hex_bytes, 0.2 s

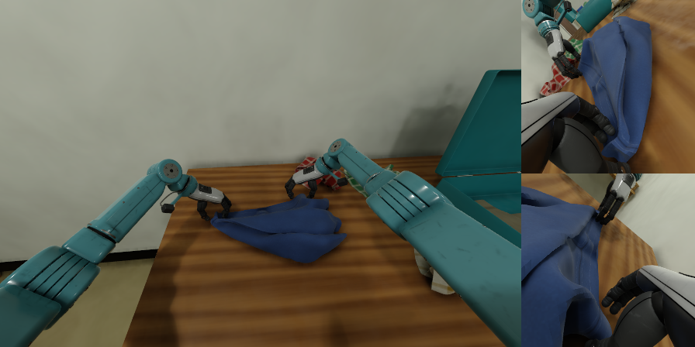R 149 487 501, 0 100 0, -98 0 20, 48, tips 15 15 124, 21 78 125, 4 78 125. L -153 493 412, 0 100 1, -95 0 -30, 39, tips 15 -20 125, 21 -74 125, 4 -74 125. Base. Head -6 37. Camera 515, 0 60 80, 100 0 0

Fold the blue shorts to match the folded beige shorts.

8087FD82A8008008007FE8008008008008008008008008007FF80182680080080095D800800800800800800800800800800800800800800
